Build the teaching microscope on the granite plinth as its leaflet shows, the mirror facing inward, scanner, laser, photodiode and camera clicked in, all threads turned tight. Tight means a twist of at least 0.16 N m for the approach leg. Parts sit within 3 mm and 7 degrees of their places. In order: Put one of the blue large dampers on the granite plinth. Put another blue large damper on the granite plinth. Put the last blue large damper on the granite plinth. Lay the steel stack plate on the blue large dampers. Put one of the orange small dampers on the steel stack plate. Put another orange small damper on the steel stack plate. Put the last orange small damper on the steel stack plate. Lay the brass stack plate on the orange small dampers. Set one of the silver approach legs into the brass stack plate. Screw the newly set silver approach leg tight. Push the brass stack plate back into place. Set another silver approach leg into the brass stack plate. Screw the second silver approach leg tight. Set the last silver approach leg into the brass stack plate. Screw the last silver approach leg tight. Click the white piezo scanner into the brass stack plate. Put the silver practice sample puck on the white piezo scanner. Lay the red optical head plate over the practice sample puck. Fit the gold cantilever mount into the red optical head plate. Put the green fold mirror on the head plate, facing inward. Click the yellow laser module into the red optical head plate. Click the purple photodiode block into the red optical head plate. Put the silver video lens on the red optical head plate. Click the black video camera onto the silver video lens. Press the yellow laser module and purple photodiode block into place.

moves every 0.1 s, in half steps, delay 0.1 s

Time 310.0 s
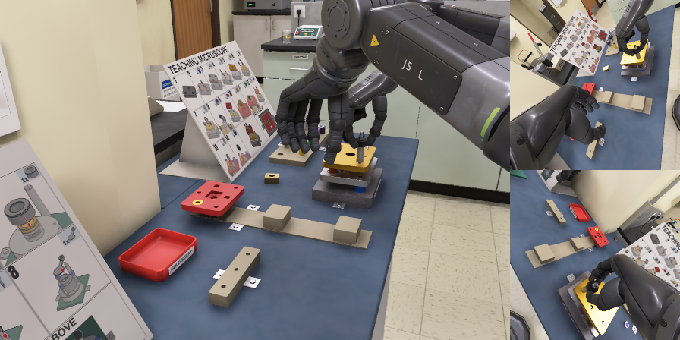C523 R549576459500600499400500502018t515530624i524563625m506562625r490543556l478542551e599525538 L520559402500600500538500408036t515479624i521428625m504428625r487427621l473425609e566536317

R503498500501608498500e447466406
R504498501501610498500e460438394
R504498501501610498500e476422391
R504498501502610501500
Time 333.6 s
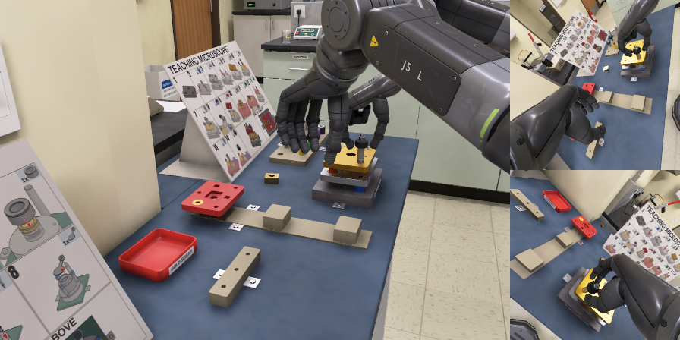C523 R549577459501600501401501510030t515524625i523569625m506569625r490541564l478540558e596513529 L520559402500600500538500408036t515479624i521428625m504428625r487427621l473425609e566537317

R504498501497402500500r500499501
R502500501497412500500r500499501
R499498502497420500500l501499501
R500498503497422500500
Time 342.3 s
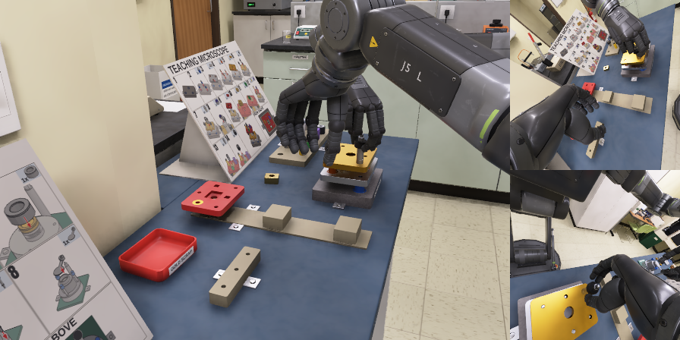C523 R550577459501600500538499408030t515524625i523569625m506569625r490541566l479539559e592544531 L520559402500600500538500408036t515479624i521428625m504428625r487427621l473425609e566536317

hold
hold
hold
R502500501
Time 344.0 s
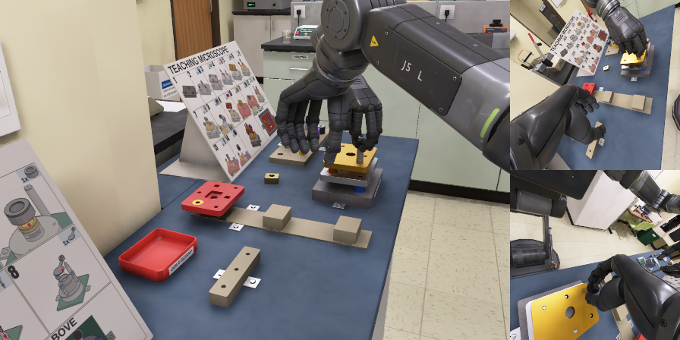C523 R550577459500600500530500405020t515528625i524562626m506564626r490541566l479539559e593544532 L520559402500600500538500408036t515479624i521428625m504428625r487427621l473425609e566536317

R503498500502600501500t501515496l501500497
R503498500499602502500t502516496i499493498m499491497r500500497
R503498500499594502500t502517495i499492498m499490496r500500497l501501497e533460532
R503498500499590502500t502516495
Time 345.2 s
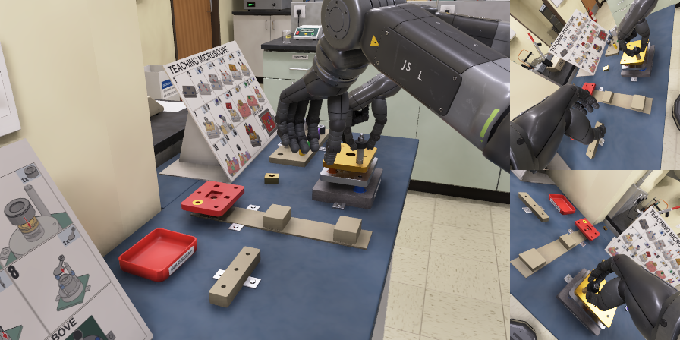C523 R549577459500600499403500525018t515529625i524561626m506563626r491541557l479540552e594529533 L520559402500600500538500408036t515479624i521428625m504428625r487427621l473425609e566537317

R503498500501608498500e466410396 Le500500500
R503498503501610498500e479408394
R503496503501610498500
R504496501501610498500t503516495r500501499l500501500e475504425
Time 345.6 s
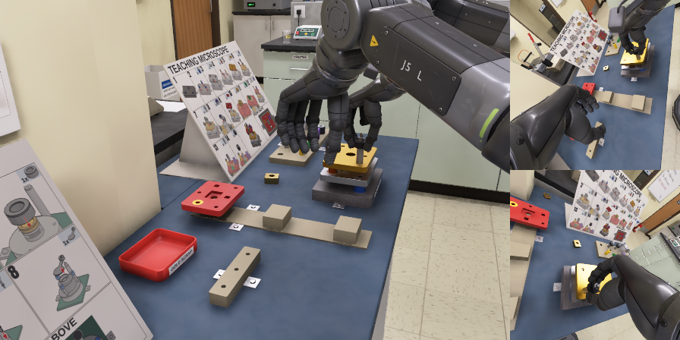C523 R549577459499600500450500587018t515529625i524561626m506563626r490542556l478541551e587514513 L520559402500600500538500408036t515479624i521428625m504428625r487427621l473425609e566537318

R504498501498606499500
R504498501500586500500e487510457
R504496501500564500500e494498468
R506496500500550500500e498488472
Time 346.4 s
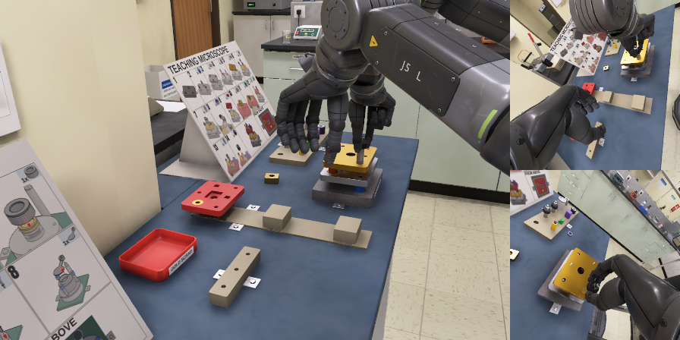C523 R549577459500600501546500589018t517529624i524561626m506562626r490543556l478542551e585506492 L520559402500600500538500408036t515479624i521428625m504428625r487427621l473425609e566537318

Rt500516496i498492497m500491496
hold
R503496500
hold
R504494498
hold
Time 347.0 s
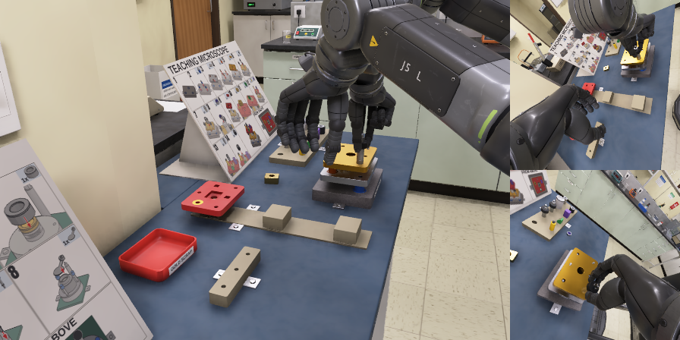C523 R549577459500600500546500589018t516529625i524562626m507562626r490543556l478542551e586505491 L520559402500600500538500408036t515479624i521428625m504428625r487427621l473425609e566537318

hold
R504494501500498500500t500513497i498494498m500493497
R504494501500496500500t500505499i499498499m500497499
Rt500499500i500501500m500501500
R503496500500492500500t500499500m500501500e497506503
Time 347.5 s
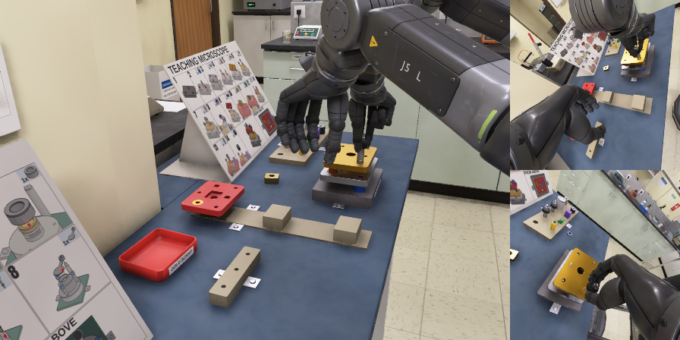C523 R549577459500600500545500589019t517529625i524563626m507563626r490543556l478542551e586504491 L520559402500600500538500408036t515479624i521428625m504428625r487427621l473425609e566537318

R504496501500454500500t500498500i500501500m500502500e493522529
R503498503500412500500t500498500i500502500e490544557
R500500503499394502500t500495499i500505499m500505499r500500501l500500501e492554573
R500498503499390502500t499496499i500506499m500505499r500498504l501498503e505530568
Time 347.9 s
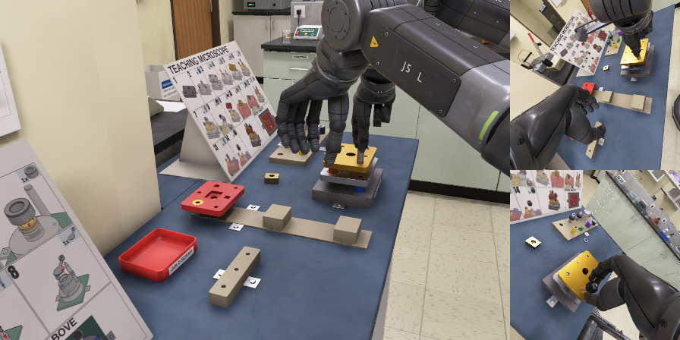C523 R549577459501600500503500600024t517526625i524565626m507565626r490543556l478542551e585509498 L520559402500600500538500408036t515479624i521428625m504428625r487427621l473425609e566537318

R502498501500390503500t499498499i500504499r500499504l501498505e521490558
R503498500502390501500t499500500i500501500r500498506l500499503
R503498500500390500500t499501500l500500502
R503498500500390500500m500499500r500500504l500500502
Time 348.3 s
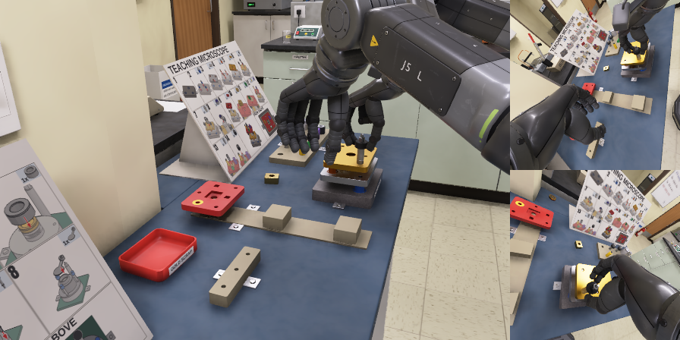C523 R549577459500600500429500571031t516524624i524570625m507570625r490541561l478540555e588510513 L520559402500600500538500408036t515479624i521428625m504428625r487427621l473425609e566537318

R502498501499390502500r500500502
R502498501498390499500r500500502
R503500503498394499500r500500502l500500502e552530583
R503500503497400500500r500500502
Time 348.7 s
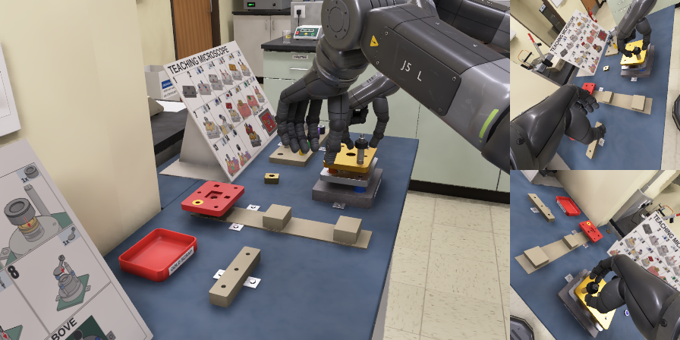C523 R549577459501600501400501497030t515524624i524569625m507569625r490540564l478540557e597514532 L520559402500600500538500408036t515479624i521428625m504428625r487427621l473425609e566537318

R502498501497408500500
R502498501497416500500
R502498501497422500500l501499501
R502498501500422500500
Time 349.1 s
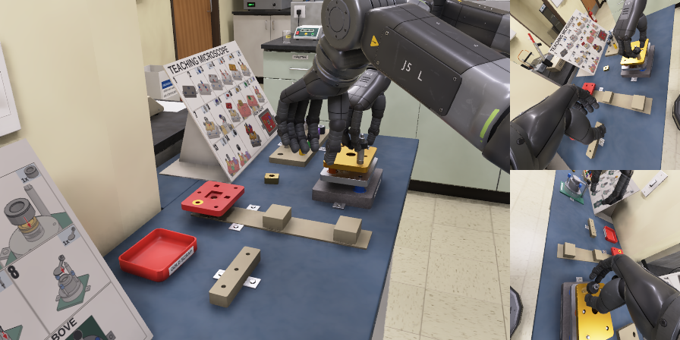C523 R550577459500600500423500436030t515524624i524569625m507569625r490541566l478540559e605521543 L520559402500600500538500408036t515479624i521428625m504428625r487427621l473425609e566537317

R502498501500422500500e486568501
R502498501500418500500e474600490
R502500504498404499500e460602467
R503500503498404499500
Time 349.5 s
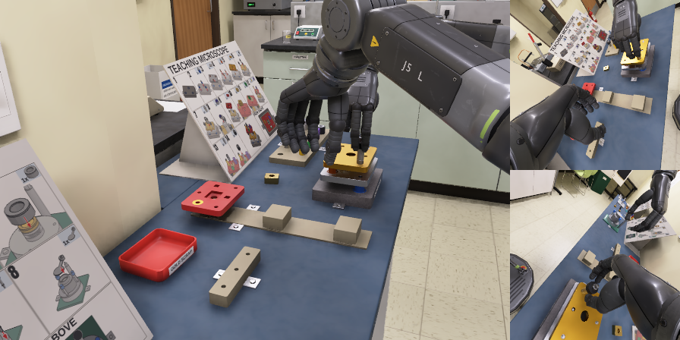C523 R550577459500600500472500404030t515524624i524569625m507569625r490540566l479539559e603535544 L520559402500600500538500408036t515479624i521428625m504428625r487427621l473425609e566537317

R503498500499438502500
hold
R504498501500496500500
R503498503
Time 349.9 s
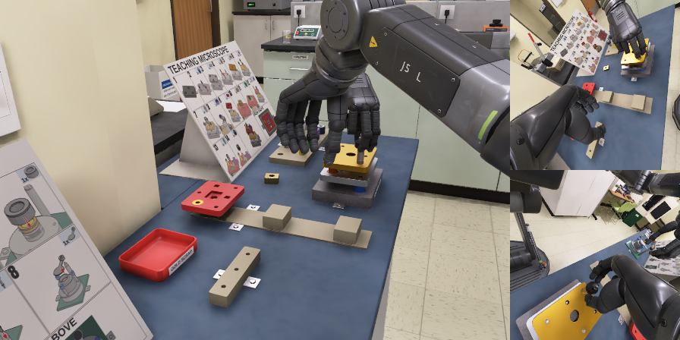C523 R550577459500600500509500400030t515524624i524569625m507569625r490540566l479539559e597543537 L520559402500600500538500408036t515479624i521428625m504428625r487427621l473425609e566537317

hold
R502498501
hold
R503500503
hold
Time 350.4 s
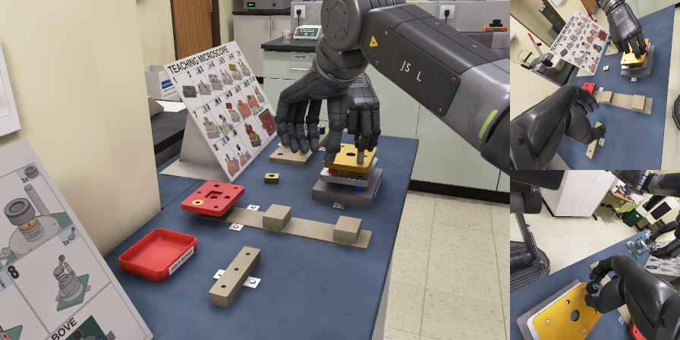C523 R550577459500600499509499400030t515524624i524569625m507569625r490540566l479539559e597543537 L520559402500600500538500408036t515479624i521428625m504428625r487427621l473425609e566537317

hold
R502498501
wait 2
R503498500502502501500t500504500i500496500m500495500
R506498500502504501500
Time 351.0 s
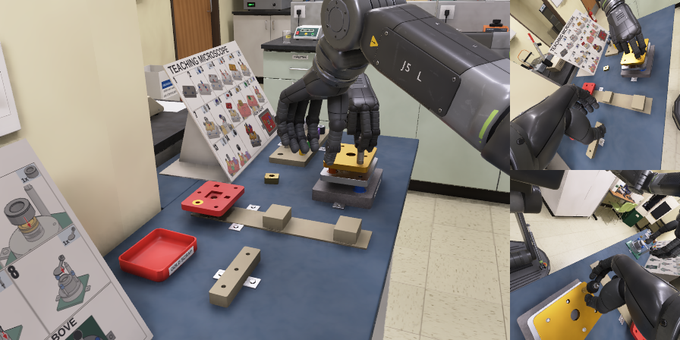C523 R549577459500600499509499400030t515524624i524569625m507569625r490540566l479539559e597543537 L520559402500600500538500408036t515479624i521428625m504428625r487427621l473425609e566537317

R506498500500504500500t500504500i500496500m500495500
Rt500504500i500496500m500495500
Rt500499500i500496500m499500500
Ri500496500
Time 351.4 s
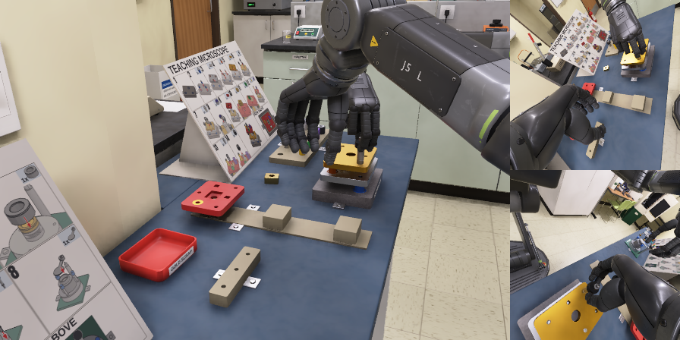C523 R550577459500600500507500400022t515527624i524565625m507564626r490540566l479539559e597543538 L520559402500600500538500408036t515479624i521428625m504428625r487427621l473425609e566537317

Ri500496500
Rt500501500i499500500m500499500
R502500501500524500500t500506499i499498499m500496499r500500499
R502500501500564500500t501509498i499497499m500495498r500500497l500500497
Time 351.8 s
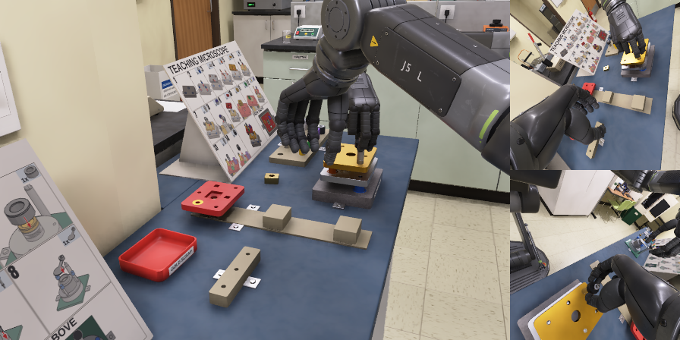C523 R550577459500600500505500400022t515526624i524562625m506564626r490540566l479539559e597543538 L520559402500600500538500408036t515479624i521428625m504428625r487427621l473425609e566537317

R502498501500586500500t501507498m500497498l501500497
R502496501500590500500t501507498m500497498r500500497
R501498498500590500500t501509498i499495498m500495498r500500497l501501497
R501498498499590502500t501510498i499494498m500494498e504476501
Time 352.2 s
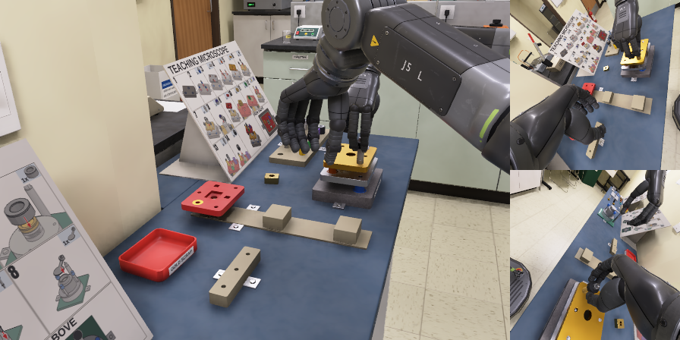C523 R550578459501600500447501415019t515529624i524562625m506564625r490540563l479539557e603539544 L520559402500600500538500408036t515479624i521428625m504428625r487427621l473425609e566537317

R500496500499588502500t502512497i499493498m500493498r500500497
R500496500500592500500t502513497r500500497l500500498e476486476
R500496500500584500500i499495498l500500498
R502496501500552503500t505511497r500501497l500500498
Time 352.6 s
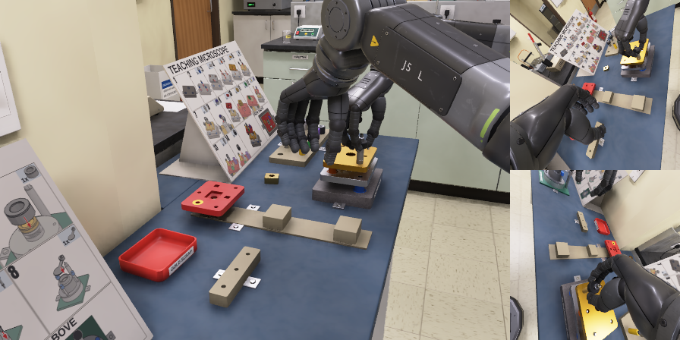C523 R549577458501600500407501464018t513529624i524560625m506564625r490540560l479540554e602534543 L520559402500600500538500408036t515479624i521428625m504428625r487427621l473425609e566537317

Rt505512497m499492497l500501498
R502498504500504500500t506513497m499491496
Rr499501499
Rl500501499
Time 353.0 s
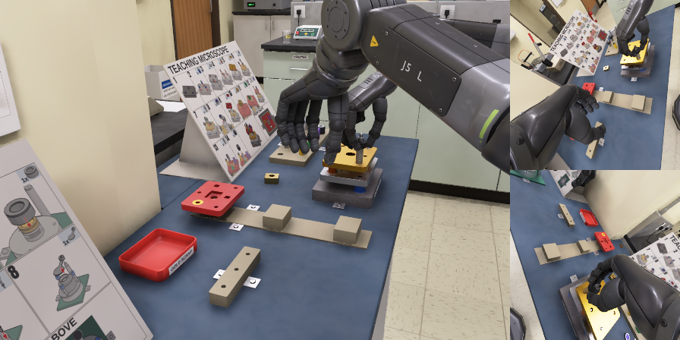C523 R549577458500600500402500479018t513530624i524560624m506564626r490541557l479541551e599533540 L520559402500600500538500408036t515479624i521428625m504428625r487427621l473425609e566537317

Rt503508498i499497499m500494498r500501499
R502498501500498500500t501502500i500499500m500498500r501500500l500500501
R503498503500496500500t500499500i500501500m500501500l500499501
Rt500498500i500502500m500501500r500499501
R503498503500492500500t500498500i500502500m500502500
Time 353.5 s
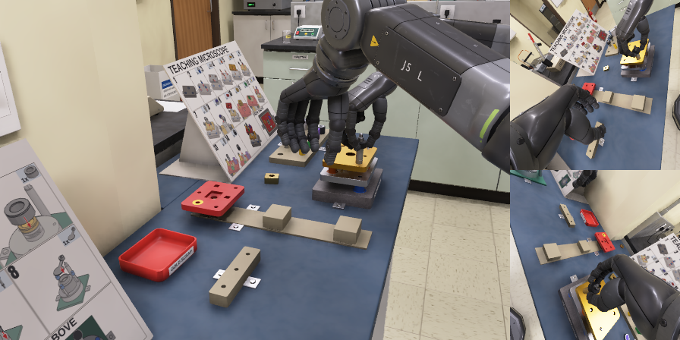C523 R549577458500600500403500477020t513528624i524560625m506565626r491542557l478541552e599533540 L520559402500600500538500408036t515479624i521428625m504428625r487427621l473425609e566537318

R502498501500468500500t500497500i500502500m500502500
R502498501498454499500t500497500i500503500m500503500
R503498503498468499500
Ri500504500r500500502l501500501
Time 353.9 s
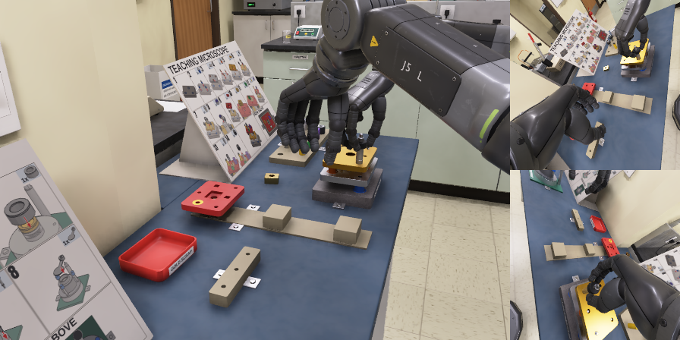C523 R549577459500600500409500459025t513526624i524563625m506568626r490541557l478540552e602535542 L520559402500600500538500408036t515479624i521428625m504428625r487427621l473425609e566537318

Rt501500500i500504500r500499504l501498503
Rl501499505
Rt502504500i499498501m500495499r500500507l500499507
R502498501500502500500t501505500i499497501m500494499l500500505
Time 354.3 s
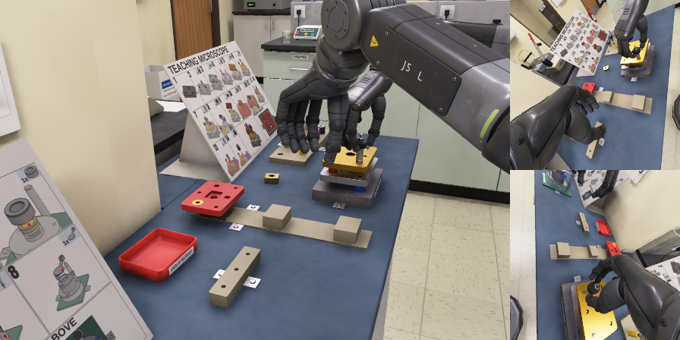C523 R549577459500600500411500455029t514525624i524568625m506569626r490540561l479539555e602535543 L520559402500600500538500408036t515479624i521428625m504428625r487427621l473425609e566537317

R500498503500504500500m500494499
R502498501t500499500i500495500m500495500
Ri500494500m500501500
Ri500494500m500501500
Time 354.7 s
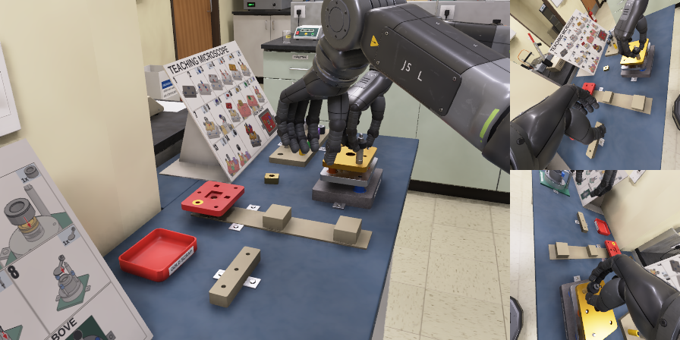C523 R549577459501600500410500456022t515527624i523564626m507564625r490541566l479539560e602535543 L520559402500600500538500408036t515479624i521428625m504428625r487427621l473425609e566537317

Ri500494500
Rt501508498i499496498m500495498r500500499l500500499
Rt502516496i499493497m499491497r500500497l501500497
hold
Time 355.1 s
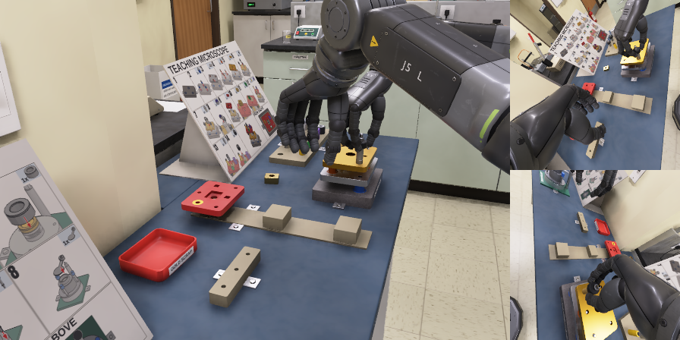C523 R549577459501600500410500456020t515527624i524560626m507563625r490541566l479539559e602535543 L520559402500600500538500408036t515479624i521428625m504428625r487427621l473425609e566537317

R503498503500504500500t501517496i499492497m499492498r500500497
R502498501499516502500t501519494i498490496m500490496r500500497l501500497
R502498501500528503500t502522493i498489496m500488496
R502498501502534501500m500488495r499500497e485484484
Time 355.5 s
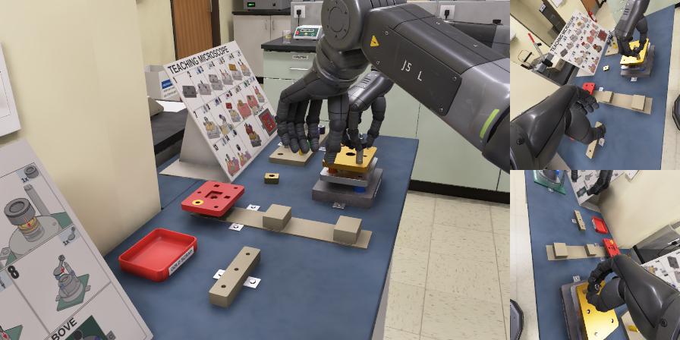C523 R549577459500600499407500463017t514529624i524559625m506563625r491541562l480539556e602535542 L520559402500600500538500408036t515479624i521428625m504428625r487427621l473425609e566537317

R502498501500534500500t504523492i498489496m499486494r499500497l500500498
R500498503500534500500t506527490i497488495m499484493l500500498
R500498503500534500500t508530488i497487495m498482492r500501497
R500498503500536500500t509532487i497487495m498481491l500501499
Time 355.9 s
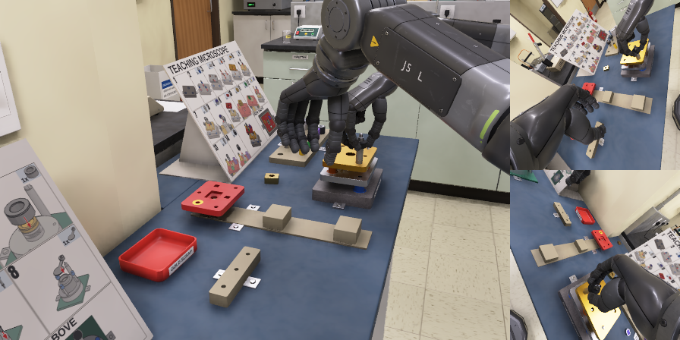C523 R549577458500600500401500487016t511529624i524557624m507563625r490540559l479539553e598533539 L520559402500600500538500408036t515479624i521428625m504428625r487427621l473425609e566537317

R502498504500536500500t510532487l500501499
R502498504501534498500t511532487r500501499
R503498503501530498500t512532487r500501499l500501499
R503498503500518500500
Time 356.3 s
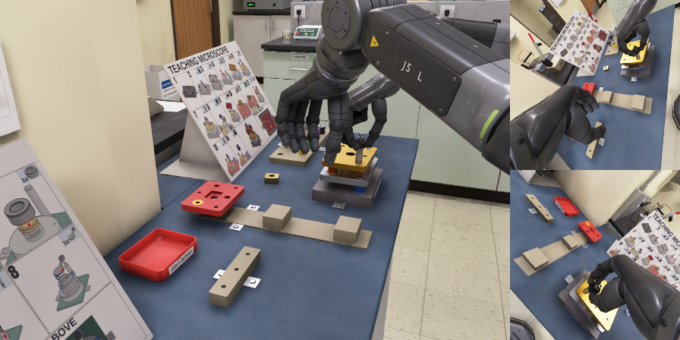C523 R549577458500600500401500512015t509530623i524556624m505564625r490541557l479540552e594532534 L520559402500600500538500408036t515479624i521428625m504428625r487427621l473425609e566537318

hold
R503498503500502500500t515532487r499501499l500501499
hold
R503498503501504498500
